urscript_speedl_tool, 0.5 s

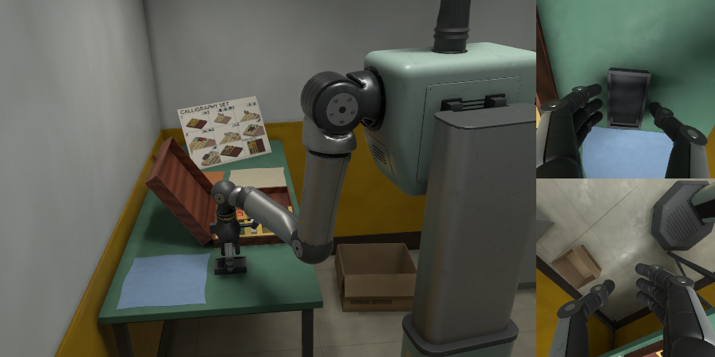R 506 701 1380, 0 100 0, -46 0 -89, 30, tips 0 -25 145, 23 23 147, 0 23 146, -23 23 146. L -150 821 1170, 0 100 2, 7 2 -100, 67, tips 0 43 145, 23 -42 146, 0 -42 147, -23 -42 147. Base. Camera 858, -2 42 91, 100 4 0

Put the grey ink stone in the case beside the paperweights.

speedl(in_tool([0.000, 0.000, 0.000, 0.00, 0.00, 0.00]), a=5) # right
rq_move(194) # right
set_thumb([0.000, 0.000, 0.000]) # right
set_index([0.000, 0.000, 0.000]) # right
set_middle([0.000, 0.000, 0.000]) # right
set_ring([0.000, 0.000, 0.000]) # right
speedl(in_tool([-0.001, 0.001, 0.019, 0.00, 0.00, 0.00]), a=5) # left
rq_move(118) # left
set_thumb([0.000, 0.000, 0.000]) # left
set_index([0.000, 0.000, 0.000]) # left
set_middle([0.000, 0.000, 0.000]) # left
set_ring([0.000, 0.000, 0.000]) # left
set_base([0.000, 0.000, 0.000])
